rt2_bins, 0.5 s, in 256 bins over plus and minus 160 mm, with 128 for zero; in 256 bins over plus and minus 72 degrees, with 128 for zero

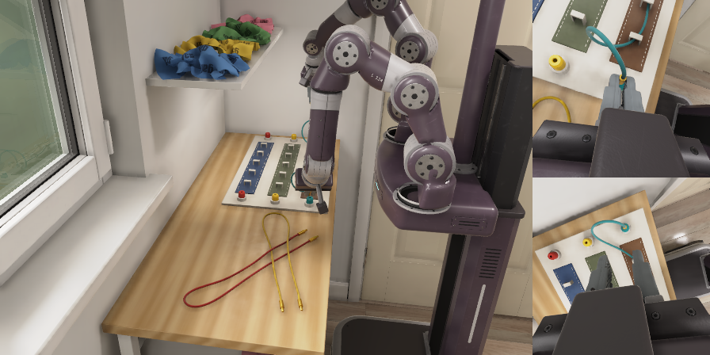R 340 -427 190, -6 -34 -94, -98 19 0, 30. L 329 11 66, 11 -69 -71, -99 -16 -1, 7. Base. Camera 271 1200 713, 13 -88 -46, -99 -15 0

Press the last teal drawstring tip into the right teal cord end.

0 128 128 128 128 128 128 175 127 127 125 128 126 129 255 128 128 128
